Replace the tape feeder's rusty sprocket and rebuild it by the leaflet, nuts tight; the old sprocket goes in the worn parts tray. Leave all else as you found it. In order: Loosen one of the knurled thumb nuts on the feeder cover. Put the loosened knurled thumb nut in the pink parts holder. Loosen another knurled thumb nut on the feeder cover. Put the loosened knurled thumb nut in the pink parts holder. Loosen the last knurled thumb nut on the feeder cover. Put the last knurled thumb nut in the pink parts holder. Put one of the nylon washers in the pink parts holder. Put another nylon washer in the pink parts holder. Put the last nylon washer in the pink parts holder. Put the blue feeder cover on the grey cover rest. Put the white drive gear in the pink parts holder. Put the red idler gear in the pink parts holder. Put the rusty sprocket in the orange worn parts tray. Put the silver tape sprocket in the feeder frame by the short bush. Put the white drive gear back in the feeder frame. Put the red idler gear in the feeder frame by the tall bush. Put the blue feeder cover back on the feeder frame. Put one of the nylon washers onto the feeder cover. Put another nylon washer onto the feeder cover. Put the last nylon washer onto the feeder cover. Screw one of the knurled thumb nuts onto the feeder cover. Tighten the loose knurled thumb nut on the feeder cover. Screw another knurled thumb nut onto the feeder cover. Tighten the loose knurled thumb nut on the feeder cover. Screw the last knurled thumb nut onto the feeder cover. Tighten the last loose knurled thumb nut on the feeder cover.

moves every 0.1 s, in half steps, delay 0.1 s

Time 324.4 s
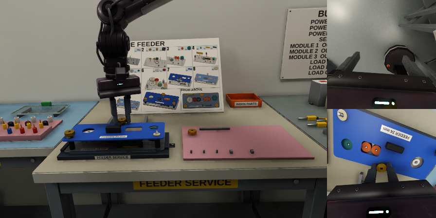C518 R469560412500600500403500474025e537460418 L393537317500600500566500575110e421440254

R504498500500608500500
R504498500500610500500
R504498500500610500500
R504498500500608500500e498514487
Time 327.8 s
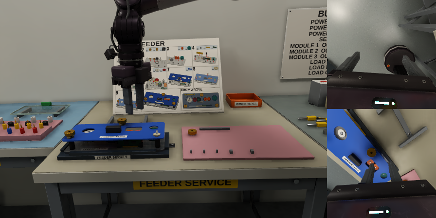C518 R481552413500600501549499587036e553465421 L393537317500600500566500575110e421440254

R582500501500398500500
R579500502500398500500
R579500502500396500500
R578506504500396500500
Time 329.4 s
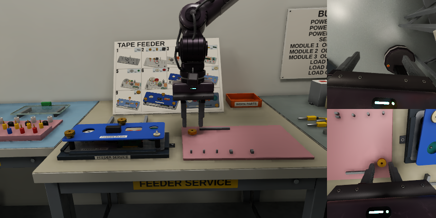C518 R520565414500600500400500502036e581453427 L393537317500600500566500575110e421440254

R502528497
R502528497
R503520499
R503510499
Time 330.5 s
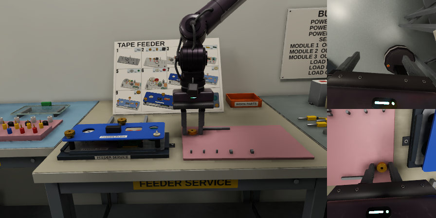C518 R520572414500600500400500503036e579456426 L393537317500600500566500575110e421440254

R501498498
hold
hold
R503500499500500500464
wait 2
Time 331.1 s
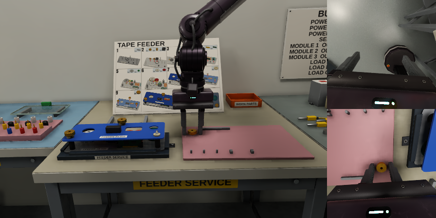C518 R520572414500600500400500503036e579456426 L393537317500600500566500575110e421440254

R501498498
hold
hold
hold
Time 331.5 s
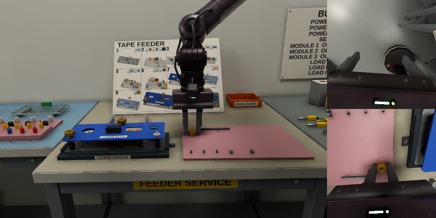C518 R520572414500600500400500503025e578456426 L393537317500600500566500575110e421440254

hold
R501488498500492500500
R501468498500478500500
R501454498500454500500
R499448497500424500500
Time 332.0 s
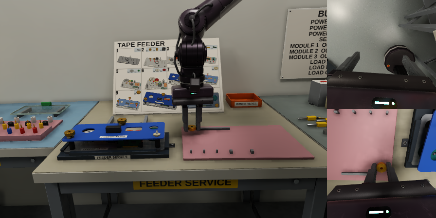C518 R519567414500600500400500490025e579454427 L393537317500600500566500575110e421440254

R495450492500406500500e493468512
R490452489500400500500
R484456483500400500500
R480460478500400500500
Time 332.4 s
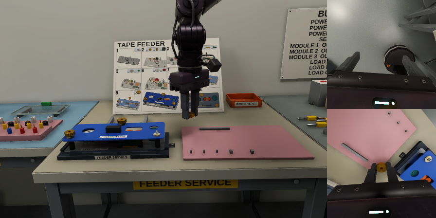C518 R518556412500600500431500428025e579448429 L394537317500600500566500575110e421440254

R476466474500398500500
R471474470501398498500e454490507
R466482467500398500500e445490506
R464490466500400500500e444494503
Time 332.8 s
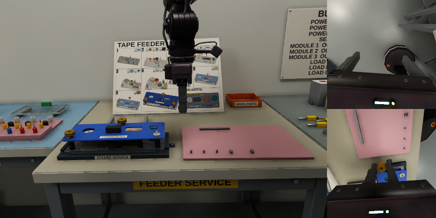C518 R511550407500600500501500400025e573445430 L394537317500600500566500575110e421440254

R464494466500400500500e443496500
R464496466500400500500e440494498
R464498466500400500500
R464500466500398500500
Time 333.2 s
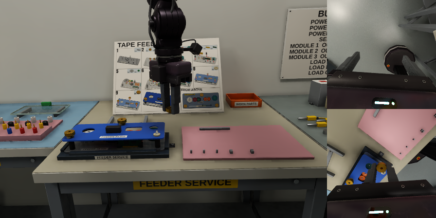C518 R503549399500600500570500429025e561443431 L393537317500600500566500575110e421440254

R467500466500406500500
R468498468499424502500
R477498476499448502500
R490498489500476500500
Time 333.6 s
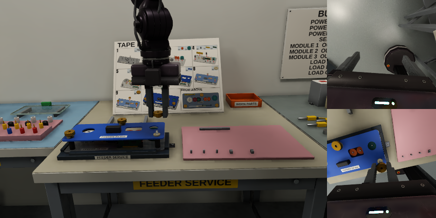C518 R495549392500600500599500485025e549442429 L393537317500600500566500575110e421440254

hold
hold
hold
hold
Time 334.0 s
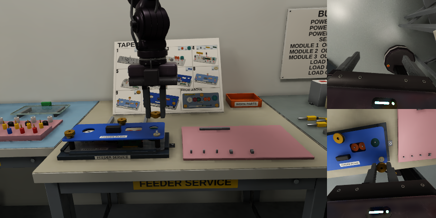C518 R495549392500600500600500491025e547442428 L393537317500600500566500575110e421440254

hold
R504500500
hold
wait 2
R503510499500494500500
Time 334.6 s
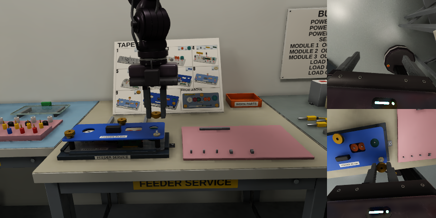C518 R495549392500600500600500491025e547442428 L393537317500600500566500575110e421440254

R503524499500488500500
R503530499
R503526499
R503520499501498503500
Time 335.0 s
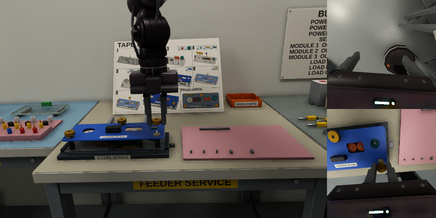C518 R495554392501600500600499496025e546444428 L393537317500600500566500575110e421440254

R503512499
R503508499500500500500
R503506499
R503504499
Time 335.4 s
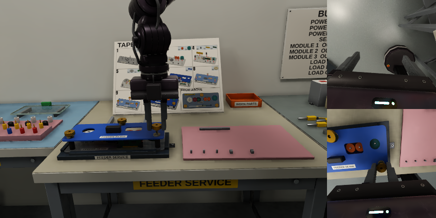C518 R495557392500600500600500497025e545446427 L393537317500600500566500575110e421440254

R503504499
R504508500
R504508500
R503504499
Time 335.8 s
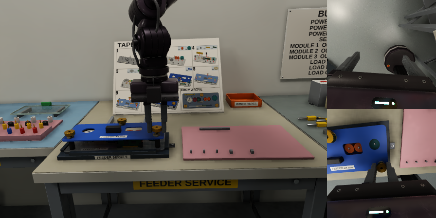C518 R495559392500600500600500497025e545446427 L393537317500600500566500575110e421440254

hold
hold
R503502499500546500500
R503502499500592500500
R503502499499610502500
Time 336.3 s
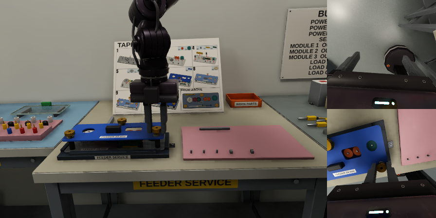C518 R495559392500600500596500474025e546448426 L393537317500600500566500575110e421440254

R503502499499612502500
R503502499500610500500
R503502499500610500500e512522496
R503502499500612500500
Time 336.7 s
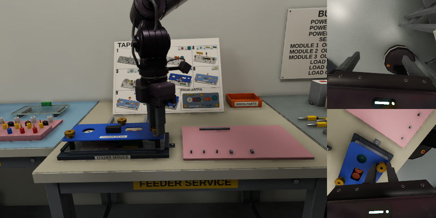C518 R495559392500600500546500411025e550454426 L393537317500600500566500575110e421440254

R503502499500612500500
R503502499500612500500
R503502499500612500500
R503502499500610500500
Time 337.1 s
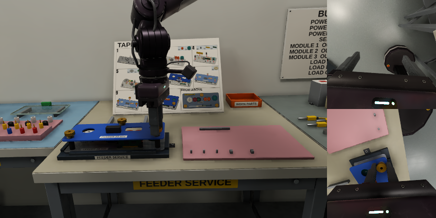C518 R495559392500600500464500407025e554459425 L393537317500600500566500575110e421440254

R503502499500610500500
R503502499500612500500
R503502499500612500500e508518491
R503502499500610500500
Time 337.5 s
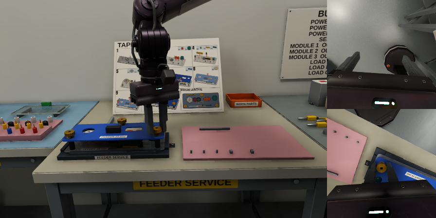C518 R495559392500600500407500464025e557464423 L393537317500600500566500575110e421440254

R504502500500610500500
R504502500500612500500
R504502500500612500500
R504502500500612500500
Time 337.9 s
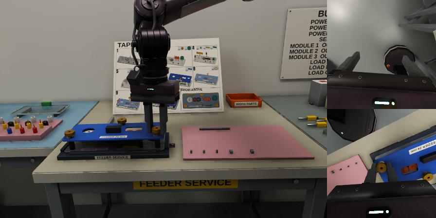C518 R495559392500600500410500544025e560468420 L393537317500600500566500575110e421440254

R504502500500610500500
R504502500500610500500e503516488
R504502500500612500500e497502498
R504502500500612500500
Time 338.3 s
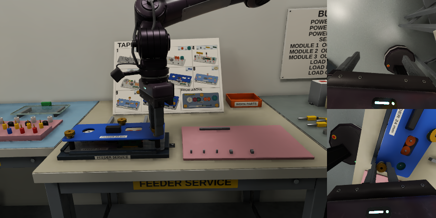C518 R495559392500600500472500596025e562472418 L393537317500600500566500575110e421440254

R504502500500610500500e494498501
R504502500500610500500
R504502500500604500500
R504502500500566500500
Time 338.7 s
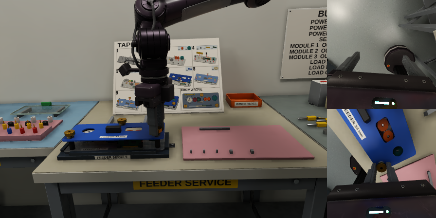C518 R495559392500600500552500585025e562472418 L393537317500600500566500575110e421440254

hold
R504502500500504500500
hold
R504502500500500500510
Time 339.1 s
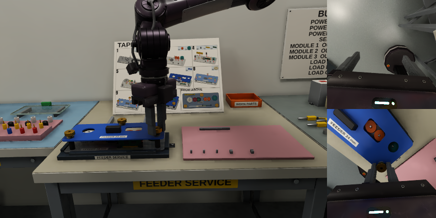C518 R495559392500600500568500573025e563474417 L393537317500600500566500575110e421440254

R504502500500500500508
hold
hold
hold
hold
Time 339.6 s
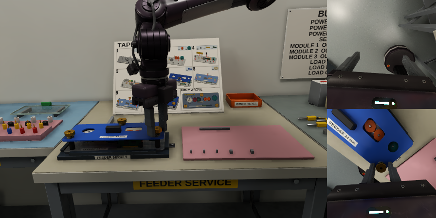C518 R495560392500600500568500573033e563474416 L393537317500600500566500575110e421440254

R503498499500492500500
R501498498500454500500e488486509
R500498500500412500500
R502498501500394500500
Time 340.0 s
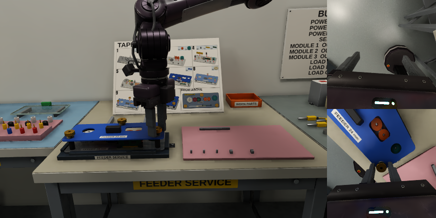C518 R495560392500600500548500588033e562473417 L393537317500600500566500575110e421440254

R503498499500392500500
R503498499500390500500
R503498499500390500500
R503498499500392500500e484476514
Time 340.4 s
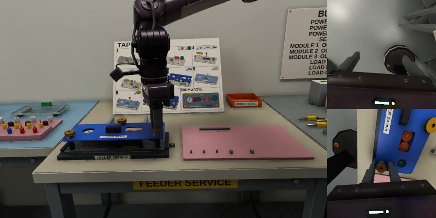C518 R495560392500600500468500595033e560469420 L393537317500600500566500575110e421440254

R503500499500392500500
R502500501500390500500
R503498499500390500500
R503498499500392500500
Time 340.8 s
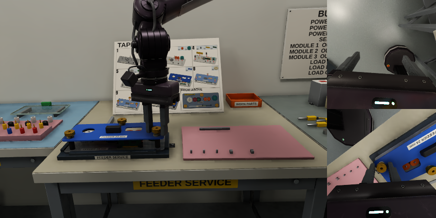C518 R495560392500600500408500540033e557464422 L393537317500600500566500575110e421440254

R503498499500392500500
R503498499499390502500e482472510
R503498499499390502500
R502498501500392500500
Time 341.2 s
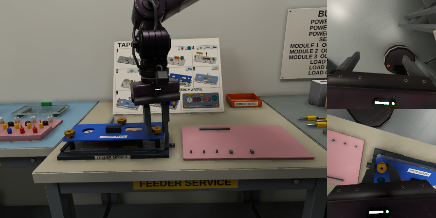C518 R495560392500600500409500460033e554459424 L393537317500600500566500575110e421440254

R502500501500392500500
R502500501500390500500
R503498499500392500500
R503498499500392500500
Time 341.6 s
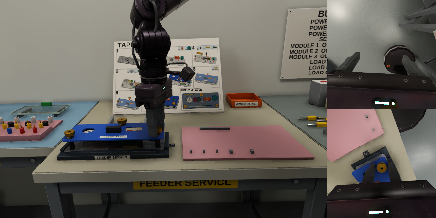C518 R495560392500600500468500405033e551454426 L393537317500600500566500575110e421440254

R503498499500390500500
R503498499500390500500e475468503
R503498499499392502500
R503498499500392500500
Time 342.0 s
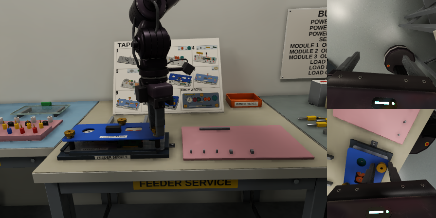C518 R495559392500600500548500412033e546448426 L393537317500600500566500575110e421440254

R504500500500392500500
R503500499500390500500
R503498499500398500500
R502498501500438500500
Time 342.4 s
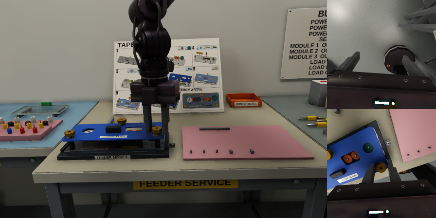C518 R495560392500600500597500476033e541443426 L393537317500600500566500575110e421440254

R502498501500478500500
hold
hold
R503500499500502500468
hold
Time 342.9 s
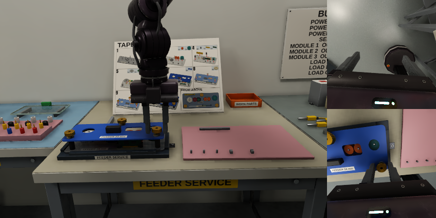C518 R495559392500600500600500494033e539440426 L393537317500600500566500575110e421440254

hold
hold
R503498499499506502500
R503498499499546502500
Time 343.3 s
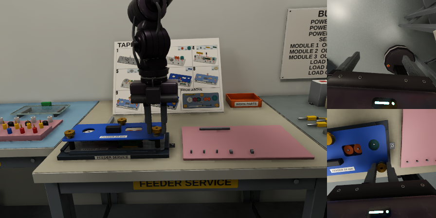C518 R495559392500600500600500494025e539441426 L393537317500600500566500575110e421440254

R503498499500588500500
R504498500500606500500
R504498500500610500500
R503498499500610500500e517524499
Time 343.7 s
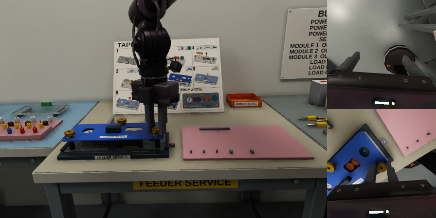C518 R495559392500600500575500434025e543445426 L393537317500600500566500575110e421440254

R503498499500610500500
R503498499500610500500
R503498499500610500500
R503500499500608500500
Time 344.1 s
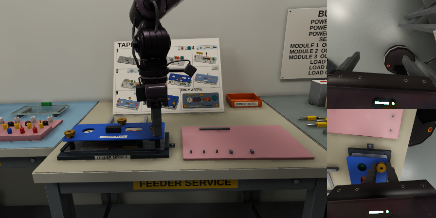C518 R495560392500600500502500400025e548451426 L393537317500600500566500575110e421440254

R503498499500608500500
R503498499500610500500e510520495
R503500499500610500500
R503498499500610500500
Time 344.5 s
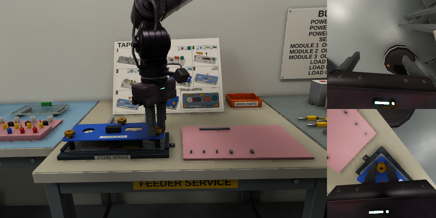C518 R495560392500600500427500431025e552456425 L393537317500600500566500575110e421440254

R504498500500610500500
R504500500500610500500
R504500500500610500500
R504500500500610500500e505518492
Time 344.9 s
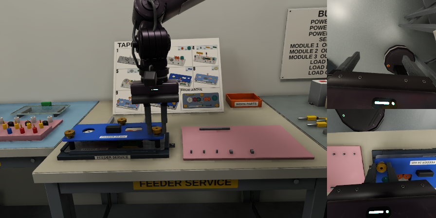C518 R495560392500600500400500508025e556461424 L393537317500600500566500575110e421440254

R503500499500610500500
R503500499500608500500
R503500499500610500500
R504500500500610500500
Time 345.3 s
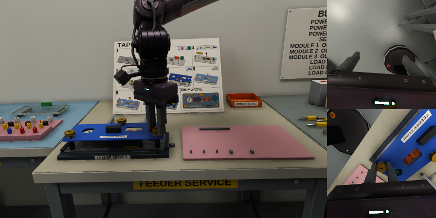C518 R495560392500600500438500579025e558466422 L393537317500600500566500575110e421440254

R504500500500610500500
R504500500500610500500e504516490
R503500499500610500500
R503500499500610500500
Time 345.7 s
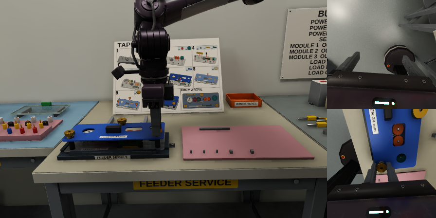C518 R495560392500600500517500599025e561470419 L393538317500600500566500575110e421440254

R503500499500602500500
R504500500500562500500
R504500500500522500500
hold
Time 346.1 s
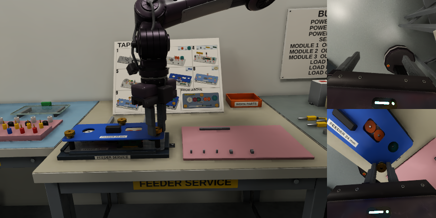C518 R495560392500600500569500572025e563474417 L393537317500600500566500575110e421440254

hold
R503500499500500500510
R503500499500500500507
hold
hold
